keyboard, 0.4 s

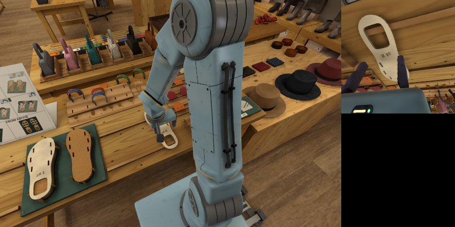R -56 574 388, 0 100 1, -90 0 -43, 72. Base. Camera 625, 0 77 64, 100 0 0

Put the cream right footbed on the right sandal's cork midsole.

> d1 f30
